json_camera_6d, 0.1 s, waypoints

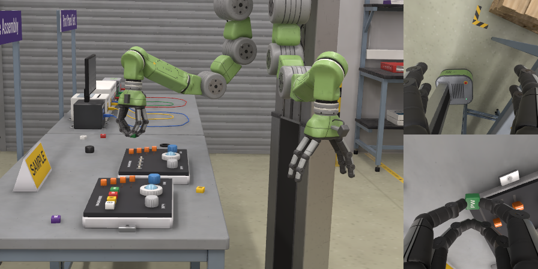R -247 -6 2090, -7 99 9, 94 10 -32, 14, tips 18 -12 144, 18 19 145, -18 4 145, -18 -4 145. L 297 95 1493, -3 98 21, -94 5 -34, 126, tips 18 74 147, 18 -74 147, -18 -74 147, -18 74 147. Base. Camera 518, 2 -98 -20
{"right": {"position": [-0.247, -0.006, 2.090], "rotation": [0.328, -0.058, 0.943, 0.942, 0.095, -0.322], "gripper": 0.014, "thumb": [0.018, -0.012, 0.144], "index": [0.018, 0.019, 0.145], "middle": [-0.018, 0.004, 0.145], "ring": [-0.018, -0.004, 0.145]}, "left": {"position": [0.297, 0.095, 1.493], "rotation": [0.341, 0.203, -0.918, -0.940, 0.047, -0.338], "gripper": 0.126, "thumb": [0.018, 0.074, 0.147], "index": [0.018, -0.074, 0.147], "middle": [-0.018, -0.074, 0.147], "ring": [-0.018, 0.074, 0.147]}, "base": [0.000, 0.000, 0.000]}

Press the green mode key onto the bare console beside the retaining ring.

{"right": {"position": [-0.219, 0.015, 1.999], "rotation": [0.139, -0.059, 0.988, 0.990, 0.046, -0.137], "gripper": 0.000, "thumb": [0.018, 0.027, 0.116], "index": [0.018, -0.036, 0.099], "middle": [-0.018, -0.045, 0.093], "ring": [-0.018, 0.045, 0.093]}, "left": {"position": [0.297, 0.095, 1.493], "rotation": [0.332, 0.201, -0.922, -0.943, 0.045, -0.330], "gripper": 0.126, "thumb": [0.018, 0.074, 0.147], "index": [0.018, -0.074, 0.147], "middle": [-0.018, -0.074, 0.147], "ring": [-0.018, 0.074, 0.147]}, "base": [0.000, 0.000, 0.001]}
